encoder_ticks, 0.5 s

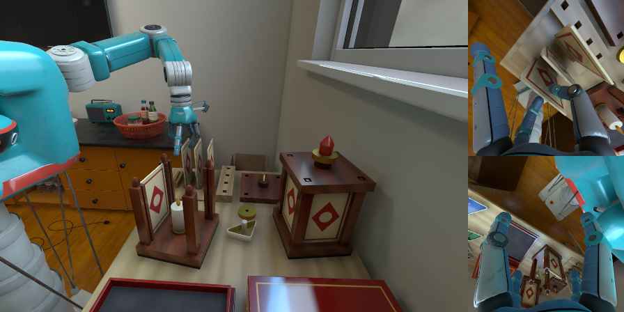R joints 109 40 -54 124 122 -98 18, 245 -66 343, 0 0 -100, -9 100 0, 126, tips 0 -73 123, 72 0 123, 0 72 123, -72 0 123. L joints 77 102 -82 134 -86 71 65, 320 390 149, 2 0 -100, 96 29 2, 16, tips 0 15 123, 95 0 110, 0 -14 123, -96 0 108. Torso joints 379. Base. Camera 685 -179 427, -30 85 -43, 94 34 2
3286,2503,1431,3455,3431,936,2250,126,0,-73,123,72,0,123,0,72,123,-72,0,123,2921,3212,1111,3577,1066,2857,2791,16,0,15,123,95,0,110,0,-14,123,-96,0,108,379,0,0,2048

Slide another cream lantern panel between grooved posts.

3286,2503,1431,3456,3431,936,2250,126,0,-73,123,72,0,123,0,72,123,-72,0,123,2921,3213,1112,3578,1066,2857,2791,0,0,5,124,97,0,108,0,-6,123,-96,0,109,379,0,0,2048
